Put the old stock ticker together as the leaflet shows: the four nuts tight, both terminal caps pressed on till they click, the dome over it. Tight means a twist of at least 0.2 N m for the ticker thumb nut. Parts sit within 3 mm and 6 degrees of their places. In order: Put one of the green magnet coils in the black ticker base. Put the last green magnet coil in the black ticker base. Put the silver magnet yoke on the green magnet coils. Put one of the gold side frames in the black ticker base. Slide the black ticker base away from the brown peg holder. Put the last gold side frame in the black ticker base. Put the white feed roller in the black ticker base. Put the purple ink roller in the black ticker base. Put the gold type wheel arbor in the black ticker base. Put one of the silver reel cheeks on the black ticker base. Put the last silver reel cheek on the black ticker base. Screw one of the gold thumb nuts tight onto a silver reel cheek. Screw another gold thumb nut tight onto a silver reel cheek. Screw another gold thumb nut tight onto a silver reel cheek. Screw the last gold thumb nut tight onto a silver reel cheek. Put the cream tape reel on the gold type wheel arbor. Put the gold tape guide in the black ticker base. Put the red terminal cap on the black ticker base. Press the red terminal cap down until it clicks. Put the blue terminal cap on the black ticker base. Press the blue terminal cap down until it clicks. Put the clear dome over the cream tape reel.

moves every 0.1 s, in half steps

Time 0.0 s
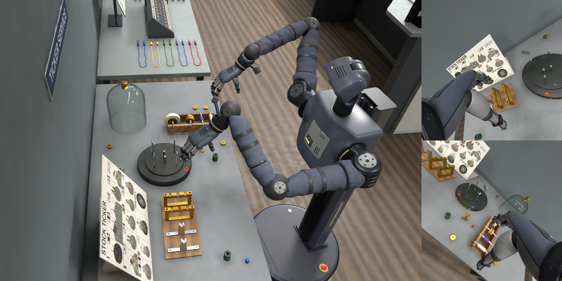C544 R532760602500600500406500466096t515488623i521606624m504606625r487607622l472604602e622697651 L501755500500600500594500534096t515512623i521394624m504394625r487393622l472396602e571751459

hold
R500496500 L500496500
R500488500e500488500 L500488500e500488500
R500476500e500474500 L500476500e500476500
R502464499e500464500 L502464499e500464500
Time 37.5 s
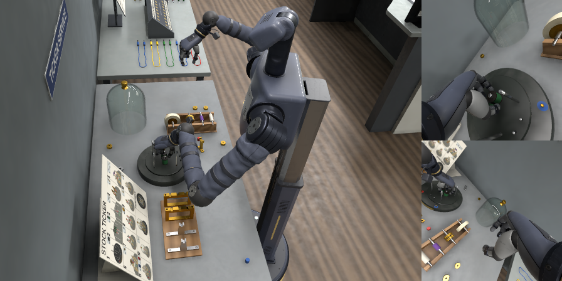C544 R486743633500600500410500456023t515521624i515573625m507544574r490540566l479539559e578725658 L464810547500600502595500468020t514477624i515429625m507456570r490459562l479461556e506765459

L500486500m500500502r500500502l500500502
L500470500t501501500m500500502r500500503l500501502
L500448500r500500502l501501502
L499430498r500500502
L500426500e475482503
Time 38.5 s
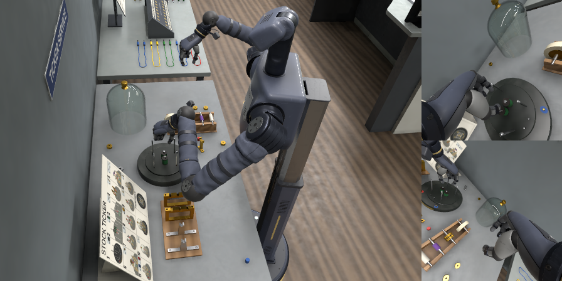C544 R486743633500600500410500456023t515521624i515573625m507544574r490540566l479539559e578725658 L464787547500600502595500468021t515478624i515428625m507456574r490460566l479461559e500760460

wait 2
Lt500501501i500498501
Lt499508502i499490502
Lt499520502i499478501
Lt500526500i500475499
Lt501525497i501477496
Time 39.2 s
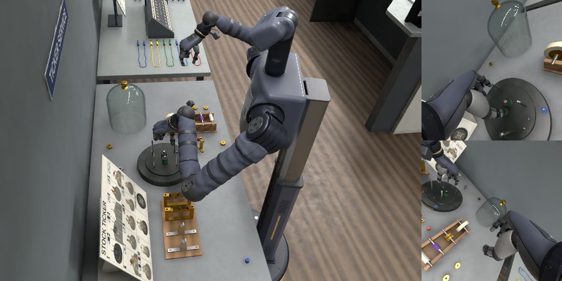C544 R486743633500600500410500456023t515521624i515573625m507544574r490540566l479539559e578725658 L464787547500600502595500468043t514492627i514412627m507456574r490460566l479461559e500760460

hold
hold
Li500497499
hold
hold
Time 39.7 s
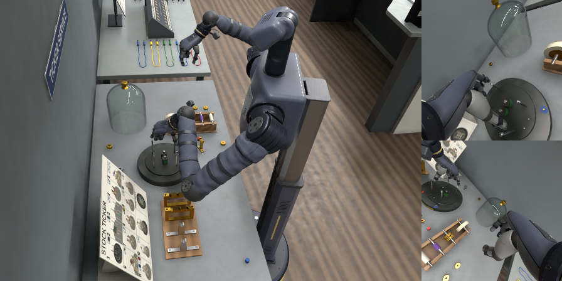C544 R486743633500600500410500456023t515521624i515573625m507544574r490540566l479539559e578725658 L464787547500600502595500468072t515512623i515395624m507456574r490460566l479461559e500760460

hold
L497486499t500487502i500508502
L490476496500502500500t500484501i500511502
L462490487500510500500t500486499i500512501
L432510476500516500500t500491493i500511494
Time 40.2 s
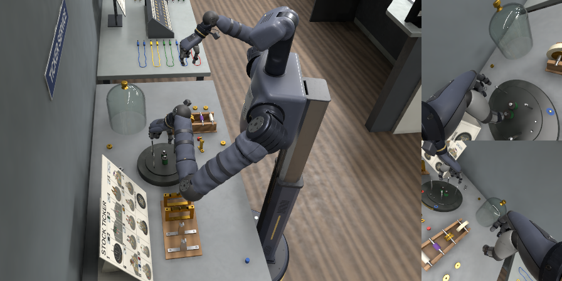C544 R486743633500600500410500456023t515521624i515573625m507544574r490540566l479539559e578725658 L459785545500600501593500463049t515496624i515408626m507456574r490460566l479461559e498758459

L411518467500520500500t500489487i500510490
L404520465500522500500t501490485i501512483
L402520466500522500500t501489488i501511487
L404520465500522500500t500495494i501510493e473464481
L404522465501522502500i500503498
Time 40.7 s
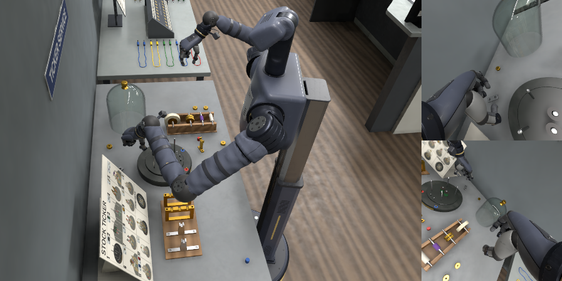C544 R486743633500600500410500456023t515521624i515573625m507544574r490540566l479539559e578725658 L432791536501600500584499445025t516481607i516426608m507456574r490460566l479461559e492750452

L405526467501522502500t500499499
L415544470501520502500t500496499i500502499m500500499r500500499
L428562475501516502500t500497500i500503500m500500501r500500501
L452576483501510502500t500499500i500502500m499500500r499500500
L475576491501506502500t501496499i501505499m500500498r500499498l500499498
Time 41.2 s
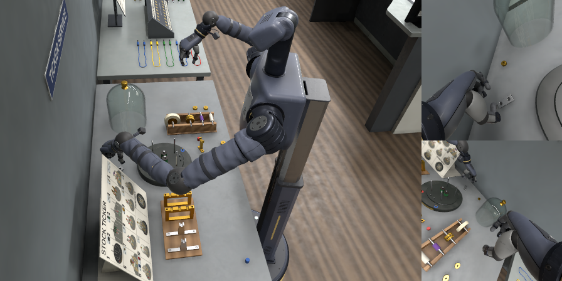C544 R486743633500600500410500456023t515521624i515573625m507544574r490540566l479539559e578725658 L413806529501600501575500433021t516479606i517428607m506456574r490460566l479461559e487746457

L492562497t500502500i500501500m499500500r500499500l500499500
L498540501t500497499i500504499m500500499r500500499l500500499
L502520499t500501501i499498501m500500502r500500502l500500501
hold
L500500500m500500501r500500501l500500501
Li500499500
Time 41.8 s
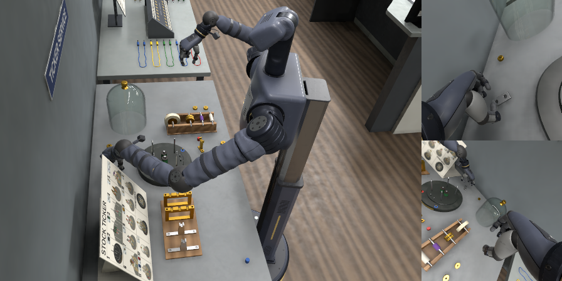C544 R486743633500600500410500456023t515521624i515573625m507544574r490540566l479539559e578725658 L413813529500600501574500433020t516478606i517429608m506456574r490459566l479461559e489749461

L500502500
L500516500
L501532502
L502544499498500501500
L502550499
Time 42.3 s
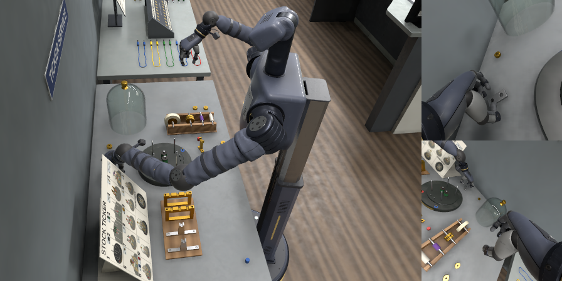C544 R486743633500600500410500456023t515521624i515573625m507544574r490540566l479539559e578725658 L413821529500600500574500433020t516478607i517429608m506456574r490460566l478461559e489750464

L500544500
L500532500
L500518500
hold
hold
hold
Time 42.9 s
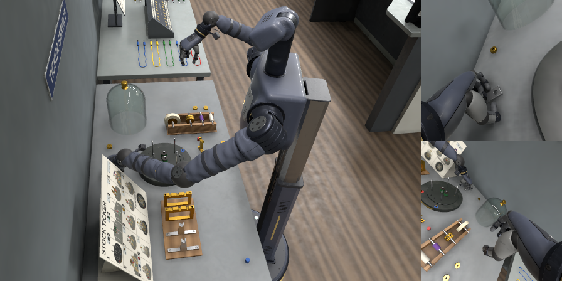C544 R486743633500600500410500456023t515521624i515573625m507544574r490540566l479539559e578725658 L413827529500600500574500433020t516478606i517429607m506456574r490460566l478461559e490751468

Li500499501
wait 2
L500504500t500499500
Lt501491500i501508501
Lt501488500i501511501
Lt500499499i500501499
Lt500499499i500501499m500500497r500500497l501500498
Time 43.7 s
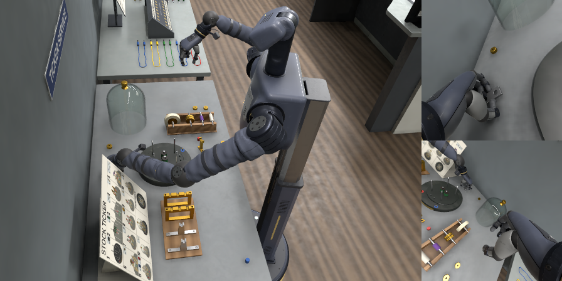C544 R486743633500600500410500456023t515521624i515573625m507544574r490540566l479539559e578725658 L413827530500600500574500433009t517470607i518436608m506457574r490460566l478461559e490751469

hold
L501502497t500498499i500503499m500500497r500500497l501500497
Lt501497499i501503499m500500497r500500497
Lt501497499i501504499m500500497r500500497l501500498
Lm500500497r500500497l500500498
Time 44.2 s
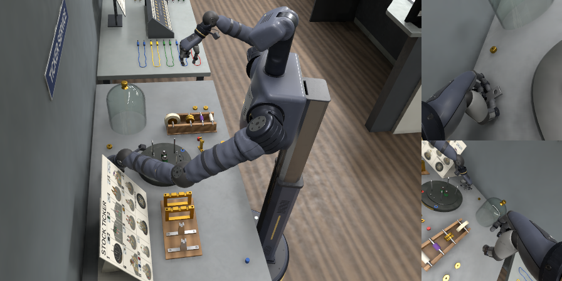C544 R486743633500600500410500456023t515521624i515573625m507544574r490540566l479539559e578725658 L413827529500600500574500433008t518470605i518436606m506456569r490460561l479461555e490751468

Lt500497500m500500497r500500497l500500498
Lm500500497l500500498
Lm500500497r500499497l500499498
Lt500496499i500504499m500500497l500499498
L500492500
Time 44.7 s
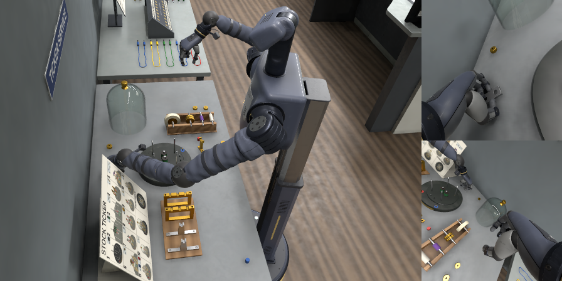C544 R486743633500600500410500456023t515521624i515573625m507544574r490540566l479539559e578725658 L413827529500600500574500433008t517469606i518436607m506456564r490459557l479460552e490751468

L499476498m500499498r499499499l500499499
L498448501
L500422500
L507406501500496500500i501505499r500499499l500499499
L519400505499490498500
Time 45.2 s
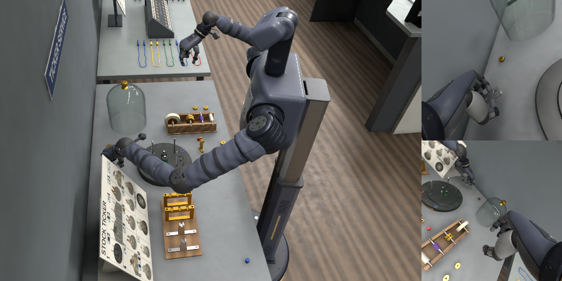C544 R486743633500600500410500456023t515521624i515573625m507544574r490540566l479539559e578725658 L414809529500600500576500435009t517470606i518436608m506455563r490458556l478458551e489749460

L537414511499482498500
L556440516499472498500
L569464517499464498500
L573474520500462500500e522524496
L573476520500464500500
